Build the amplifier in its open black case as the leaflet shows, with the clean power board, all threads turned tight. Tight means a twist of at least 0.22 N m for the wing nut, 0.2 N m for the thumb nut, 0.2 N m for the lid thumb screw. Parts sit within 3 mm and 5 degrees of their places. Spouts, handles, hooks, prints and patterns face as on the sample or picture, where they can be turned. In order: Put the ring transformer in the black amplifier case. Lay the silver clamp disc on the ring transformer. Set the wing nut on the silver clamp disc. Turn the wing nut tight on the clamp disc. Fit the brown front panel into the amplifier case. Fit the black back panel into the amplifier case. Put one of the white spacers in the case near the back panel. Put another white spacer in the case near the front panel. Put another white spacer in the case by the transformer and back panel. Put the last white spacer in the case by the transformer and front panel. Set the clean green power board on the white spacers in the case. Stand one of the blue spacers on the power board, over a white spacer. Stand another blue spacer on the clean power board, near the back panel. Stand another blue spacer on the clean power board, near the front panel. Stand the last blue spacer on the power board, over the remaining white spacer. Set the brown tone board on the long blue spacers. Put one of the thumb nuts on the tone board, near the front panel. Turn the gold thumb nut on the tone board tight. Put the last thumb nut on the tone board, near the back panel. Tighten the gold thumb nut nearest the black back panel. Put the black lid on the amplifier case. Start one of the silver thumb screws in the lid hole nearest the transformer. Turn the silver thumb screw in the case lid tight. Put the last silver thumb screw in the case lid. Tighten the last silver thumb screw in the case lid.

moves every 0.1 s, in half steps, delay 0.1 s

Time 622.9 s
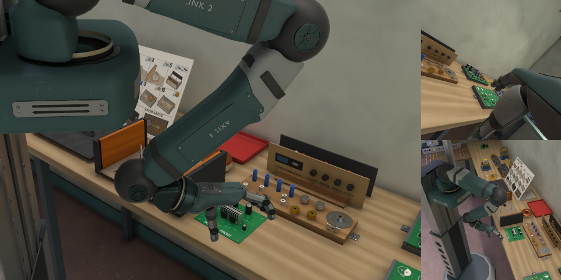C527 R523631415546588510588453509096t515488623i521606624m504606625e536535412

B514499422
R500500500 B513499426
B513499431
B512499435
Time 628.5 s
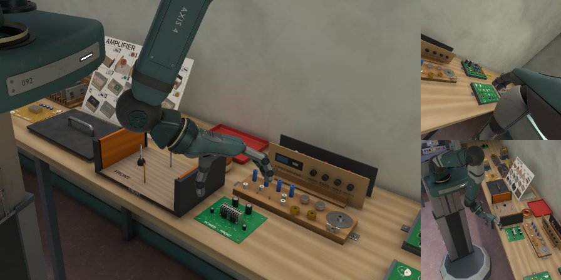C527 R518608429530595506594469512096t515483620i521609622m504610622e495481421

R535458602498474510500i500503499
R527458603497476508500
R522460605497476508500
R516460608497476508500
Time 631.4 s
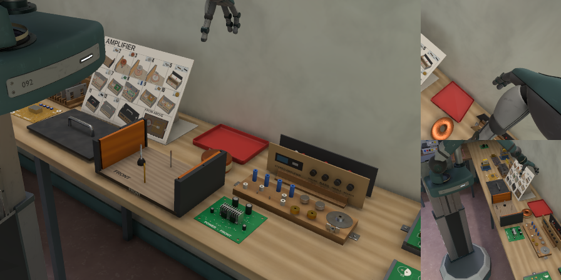C527 R507571541500600500558500582096t515482620i521612621m504612622e455461461

R500534500e499536499
R500542500e500542500
R500548500e501546501
R500552500e503548503
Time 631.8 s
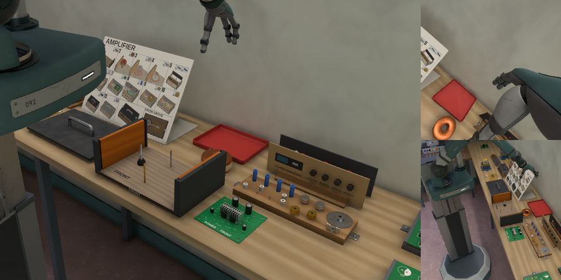C527 R507580541500600500558500582096t515482620i521612621m504612622e455469461

R500550497e501546501
R500544497e500544500
R499544499e500544500
R500544500e501544501
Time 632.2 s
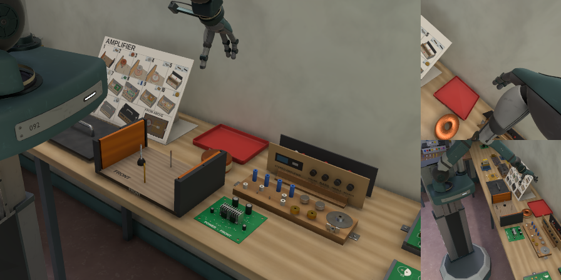C527 R507591541500600500558500582096t515482620i521612621m504612622e455479462

R500542500e500542500
R500542500e500542500
R499540499e500542500
R500542500e500542500
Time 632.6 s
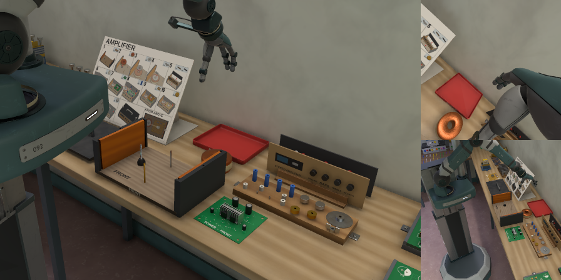C527 R507600541500600500558500582096t515482620i521612621m504612622e455488462

R500540500e500542500
R500540500e499542499
R500542500e499542499
R499544499e500544500
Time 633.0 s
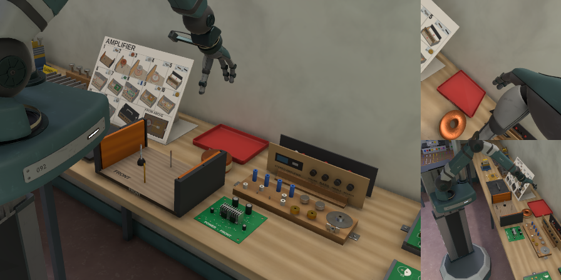C527 R507609541500600500558500582096t515482620i521612621m504612622e455497462

R500544500e500544500
R500544500e500544500
R500540500e500542500
R499540499e500540500
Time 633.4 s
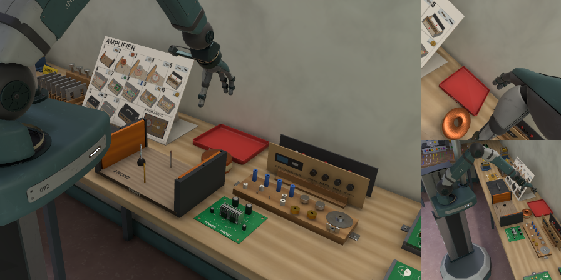C527 R507618541500600500558500582096t515482620i521612621m504612622e455507462

R499540499e500540500
R500540500e500542500
R500542500e500542500
R500542500e500542500
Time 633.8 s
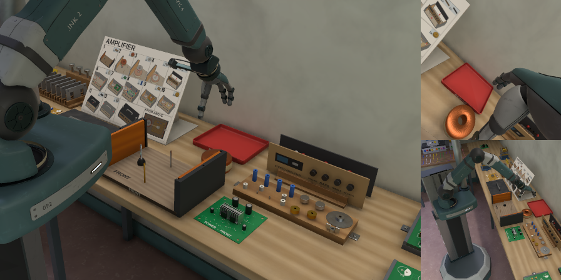C527 R507627541500600500558500582096t515482620i521612621m504612622e455515462

R500542500e500542500
R500540500e500542500
R499540499e500542500
R499536499e499538499
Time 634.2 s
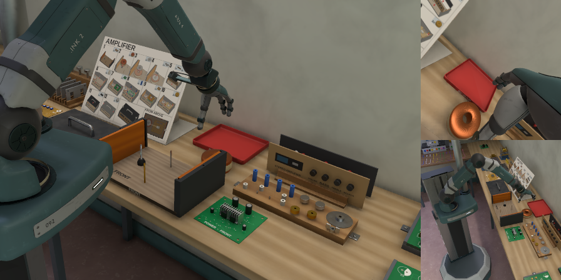C527 R507636541500600500558500582096t515482620i521612621m504612622e455524462

R500530500e497536497
R500522500e497528497
R500512500e499514499
hold
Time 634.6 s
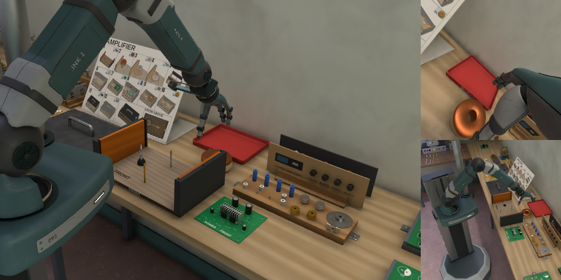C527 R507641541500600500558500582096t515482620i521612621m504612622e455530461

hold
hold
hold
R504518499
R509540497500502500500
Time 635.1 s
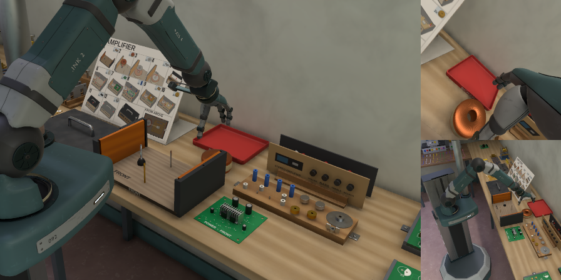C527 R507641541500600500558500582096t515482620i521612621m504612622e455531462

R514568498
R517584498501504499500
R514586498
R507578499
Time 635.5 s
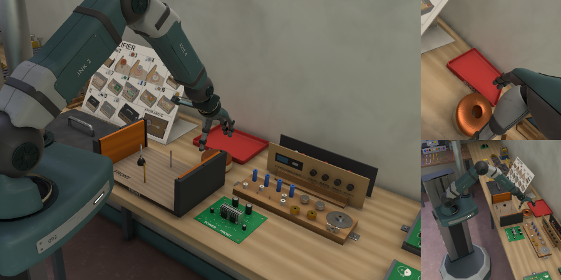C527 R510656541500600500559500581096t515482620i521612621m504612622e461540467

R501560499500500500500
R501538499
R501518499
hold
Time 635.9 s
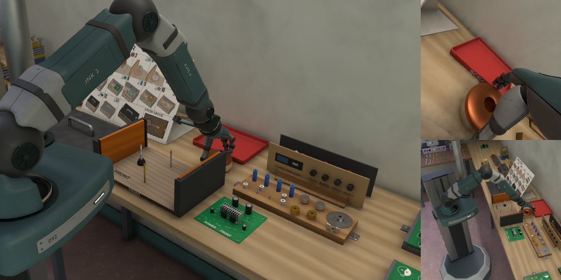C527 R510667541500600500559500580096t515482620i521612621m504612622e463547470

hold
hold
Rt500512504i500489504m500488503
Rt500513504i500488504
Rt500511504i500489504m500489503
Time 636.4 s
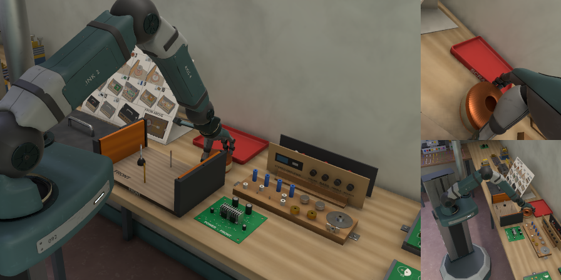C527 R511667541500600500559500580096t515489623i521604624m504604624e463547470

Ri500493502m500493501
Rt500496499i500496501m500495500
Rt500493498m500500499
Rt500510501i500487502m500496500
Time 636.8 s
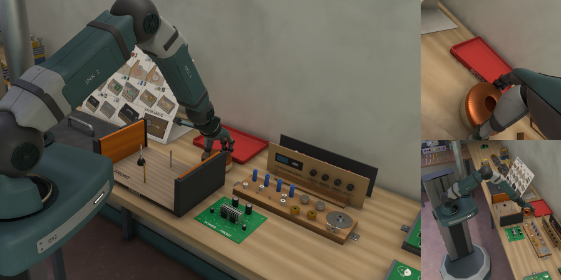C527 R511667541500600500559500580096t515489623i521601625m504599625e463547470

Rt501528503i499477503m500490501
Rt501542501i499469501m500485500
Rt501538500i499470501m500486500
Rt501545501i499464497m501480498
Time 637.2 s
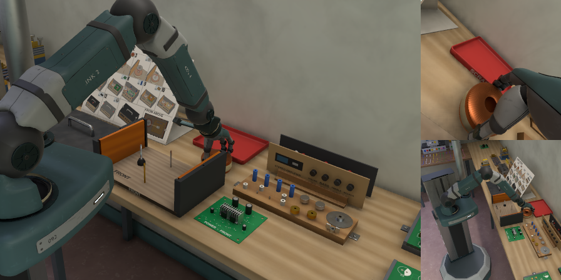C527 R510667541500600501559499580089t515494624i521597625m504597625e463547470

hold
hold
Ri499467498
hold
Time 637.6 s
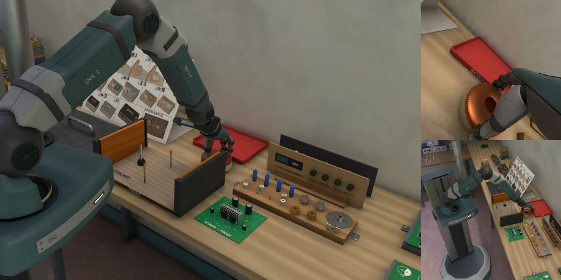C527 R511667541500600500559500580089t515492624i522596625m504596625e463547470

hold
R499492499
R499478499
R499450501
R500416503
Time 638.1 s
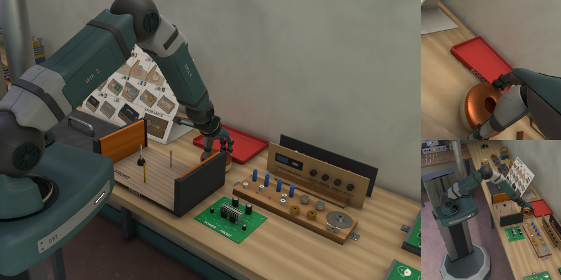C527 R510664540500600500559501580089t515492624i522596625m504596625e462544469

R501384501
R501374499
R487380498500498500500t503546501
R462396494500496500500
